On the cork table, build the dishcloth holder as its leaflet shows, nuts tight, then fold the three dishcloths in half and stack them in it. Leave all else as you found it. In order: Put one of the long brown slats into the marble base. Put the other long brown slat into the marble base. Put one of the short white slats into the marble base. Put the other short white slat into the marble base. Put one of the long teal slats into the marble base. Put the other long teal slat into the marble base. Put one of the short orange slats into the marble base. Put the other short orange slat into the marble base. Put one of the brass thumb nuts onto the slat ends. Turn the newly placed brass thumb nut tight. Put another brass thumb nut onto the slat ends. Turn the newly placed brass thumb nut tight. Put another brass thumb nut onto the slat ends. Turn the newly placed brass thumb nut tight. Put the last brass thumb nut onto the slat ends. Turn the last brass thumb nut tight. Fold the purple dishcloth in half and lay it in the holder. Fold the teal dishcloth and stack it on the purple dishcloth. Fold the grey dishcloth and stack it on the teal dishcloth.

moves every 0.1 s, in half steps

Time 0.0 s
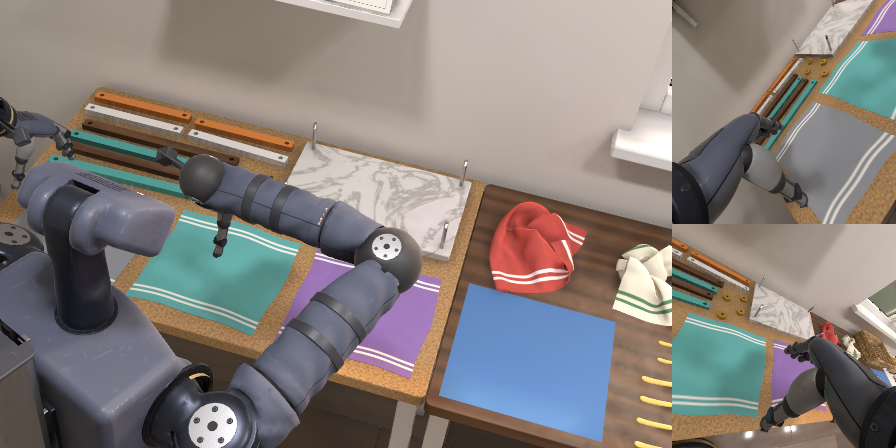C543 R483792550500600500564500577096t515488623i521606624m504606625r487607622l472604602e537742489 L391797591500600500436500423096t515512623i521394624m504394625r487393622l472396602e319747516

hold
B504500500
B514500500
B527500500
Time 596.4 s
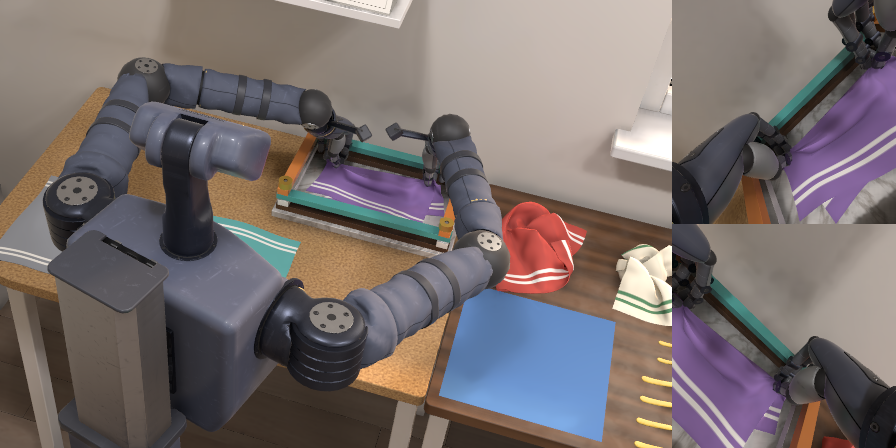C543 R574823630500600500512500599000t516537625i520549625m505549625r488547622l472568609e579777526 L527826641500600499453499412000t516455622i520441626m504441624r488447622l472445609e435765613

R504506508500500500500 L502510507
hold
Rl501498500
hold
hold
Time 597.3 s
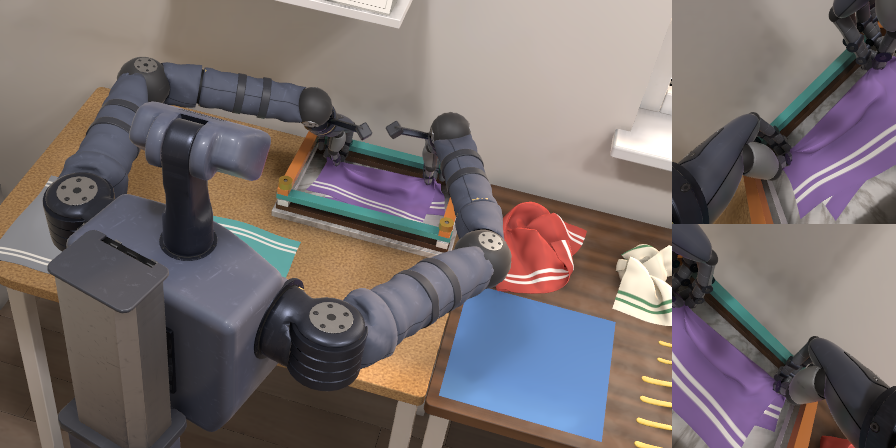C543 R573821629500600500512500599000t516537625i520549625m505549625r488547622l473564609e580776526 L527824640500600500453500412000t516455622i520441626m504441624r488447622l472445609e435764614

R494466475 L494462485
R491462473 L494456482
R491460470l500498500 L493454479
R491460473 L493454479
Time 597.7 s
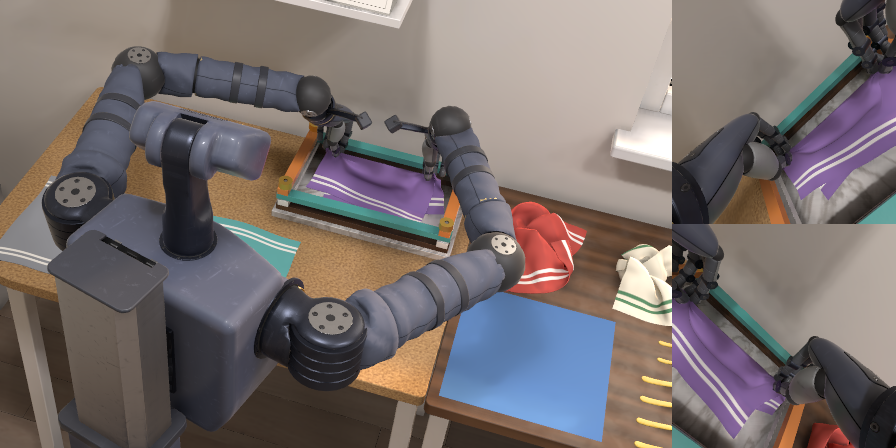C543 R571813623500600500512500599000t516537625i521549625m505549625r488547622l472562609e584772521 L525814636500600500454500411000t516455622i520441626m504441624r488447622l472445609e433758613

R493460474 L492456481
R493460474l500498499 L494456482
R493456477 L495456481
R493456479 L493456479
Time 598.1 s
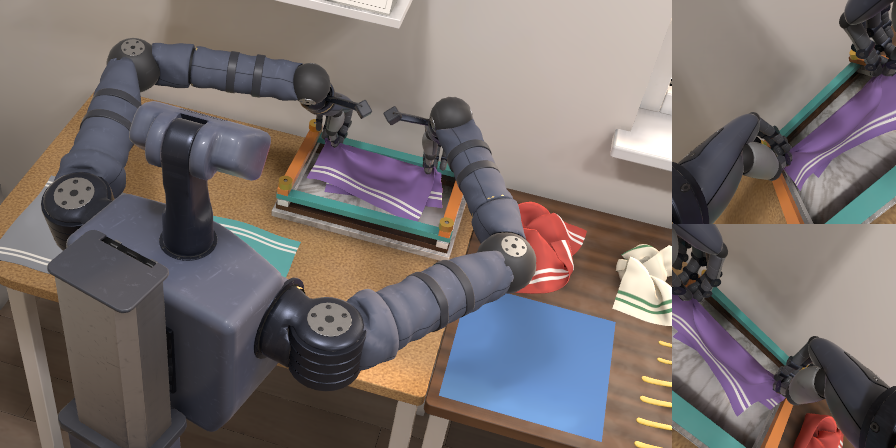C543 R570804618500600500512500599000t516537625i521549625m505549625r488547622l472560609e587768517 L524805632500600500453500411000t516455622i519441626m504441624r488447622l472445609e431754613

R493456479 L493456479e494470495
R493456479 L492454481
R493456479 L493456479
R493456479 L493458479
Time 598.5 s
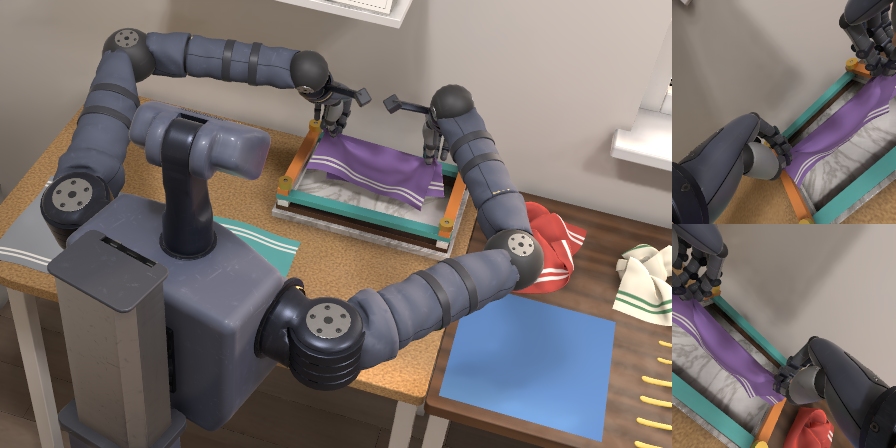C543 R568794613500600500512500599000t516537625i521549625m505549625r488547622l472560608e588764514 L523795628500600500453500411000t516455622i519441626m504441624r488447622l472445609e430748612

R495460478 L493458479
R496466473 L493462477
R497476465 L495472468
R500486459 L497482462
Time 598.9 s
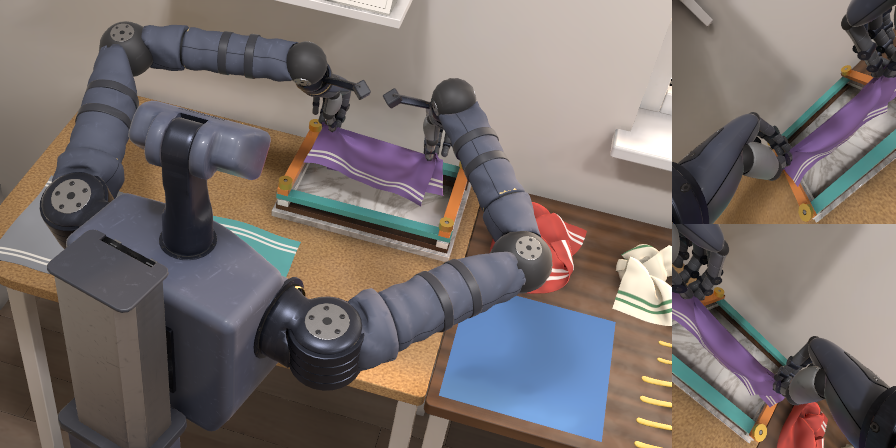C543 R567788607500600500512500599000t516537625i521549625m505549625r488547622l472560608e590761510 L522788622500600500453500411000t516455622i519441626m504441624r488447622l472445609e429744611

R501494454 L499492456
R502498453 L499498453e508486493
R500500452 L499500453e508484493
R500500452 L497500452
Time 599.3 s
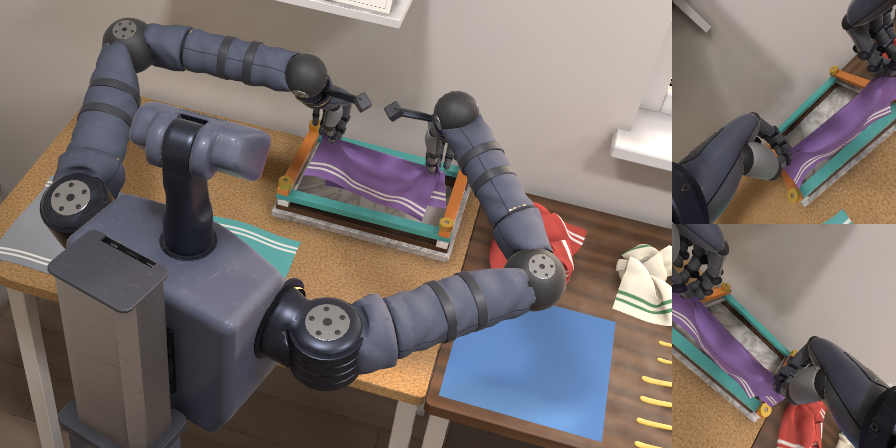C543 R567787597500600500512500599000t516537625i521549625m505549625r488547622l472560608e594761502 L522787611500600500454500411000t516455622i519441626m504441624r488447622l472445609e431742610

R500502452 L499498450
R500502452 L499500450
R500504452 L499502453
R499504450 L497502452
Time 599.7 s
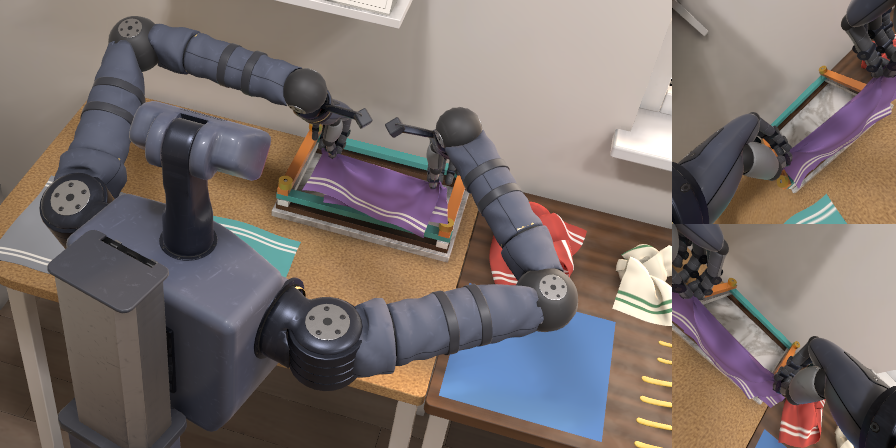C543 R567788586500600500512500599000t516537625i521549625m505549625r488547622l472560608e597762493 L522787601500600500454500411000t516455622i519441626m504441624r488447622l472445609e434740609

R496508451 L495506452
R495510452 L493508454
R493512454 L493510454
R493512454 L492512453e516490492
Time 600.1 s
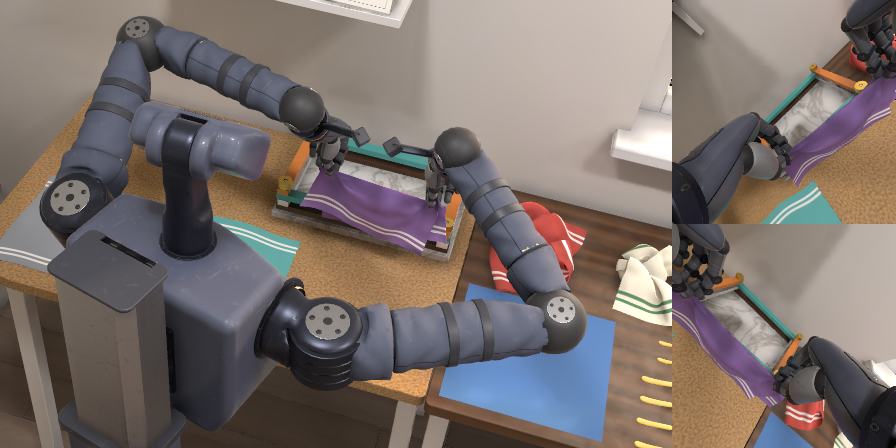C543 R566790576500600500512500599000t516537625i521549625m505549625r488547622l472560608e599763483 L520789590500600500454500411000t516455622i519441626m504441624r488447622l472445609e437739608

R493514454 L491514454
R493514454 L491512454
R493514454 L492512453
R492514455 L491514454
